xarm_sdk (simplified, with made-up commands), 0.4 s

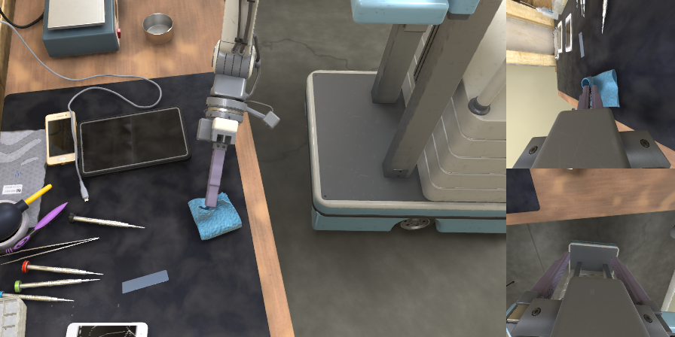R 537 60 945, 0 0 -100, 0 -100 0, 80. L 620 589 798, 14 82 -55, 17 -57 -81, 3. Camera 562 1022 1569, -2 -54 -84, -100 -1 2
right.set_servo_cartesian([537.3, 60.2, 944.6, 180.0, 0.0, 0.0])
right.set_gripper_position(850)
left.set_servo_cartesian([619.8, 589.1, 797.6, -124.1, -12.7, -1.4])
left.set_gripper_position(28)

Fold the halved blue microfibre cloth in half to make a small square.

right.set_servo_cartesian([537.2, 60.1, 944.6, 180.0, 0.0, 0.0])
left.set_servo_cartesian([624.7, 567.2, 778.3, -118.4, -9.7, -1.2])
left.set_gripper_position(45)
